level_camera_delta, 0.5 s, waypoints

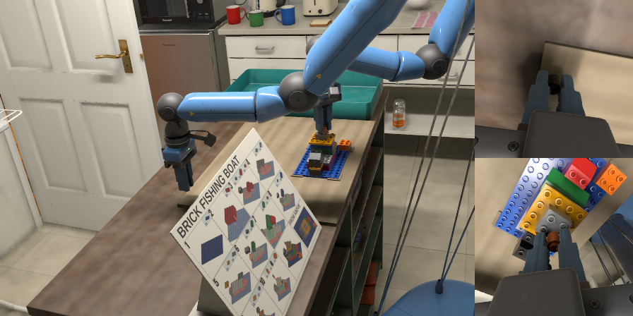R 169 665 1410, 0 100 1, 92 0 40, 15. L -222 729 1270, 0 100 0, 36 0 93, 14. Base. Camera 1657, -5 46 88, 99 11 0

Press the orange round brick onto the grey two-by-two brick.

R501501500499500501485 L501500500500500500486 B500500500
